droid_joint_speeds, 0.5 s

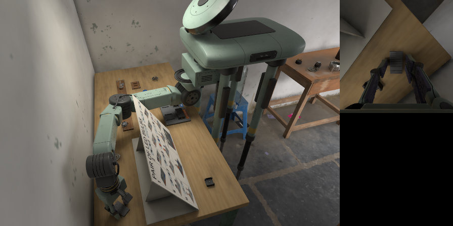R joints -10 99 -82 72 -81 98 -47, 635 454 901, -4 4 -100, 75 66 0, 45. Torso joints 598. Base. Camera 531 853 1657, -18 -74 -65, -96 26 -3

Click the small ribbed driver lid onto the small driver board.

[0.00, 0.00, 0.00, 0.00, 0.00, 0.00, 0.00, 0.83, 0.000, 0.000, 0.000, 0.000]
